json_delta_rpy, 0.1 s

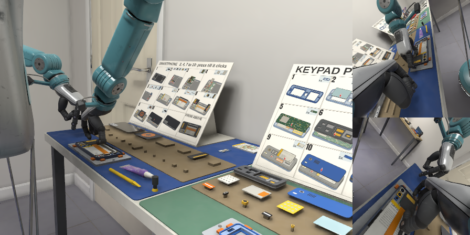R 341 104 10, 10 2 -99, -5 100 1, 30, tips 16 16 107, 16 78 108, 6 44 73. L 319 221 41, -1 0 -100, -59 81 0, 0, tips 21 -44 81, 18 -48 125, 6 -44 74. Base. Camera 24 -680 252, 61 77 -19, 78 -62 4

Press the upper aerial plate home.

{"right": {"position": {"x": 0.0, "y": 0.0, "z": 3.0}}}
